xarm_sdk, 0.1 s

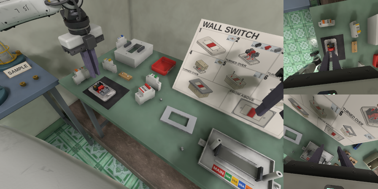R 512 -222 123, 0 0 -100, 27 -96 0, 58. L 443 384 113, 1 0 -100, 98 -21 1, 10. Base. Head 25 48. Camera 141 34 455, 61 29 -74, 43 -90 0
right.set_servo_cartesian([512.5, -222.3, 122.9, 179.9, -0.2, 15.6])
right.set_gripper_position(386)
left.set_servo_cartesian([443.3, 384.3, 113.2, 179.5, 0.1, 77.8])
left.set_gripper_position(69)
base.move(0.0, 0.0, 0.0)
head.move(25.3, 48.0)

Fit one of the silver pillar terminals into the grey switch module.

right.set_servo_cartesian([512.8, -222.4, 122.3, 179.9, -0.2, 15.6])
left.set_servo_cartesian([459.2, 330.5, 115.5, 179.8, 0.2, 77.7])
left.set_gripper_position(179)
head.move(25.2, 48.0)
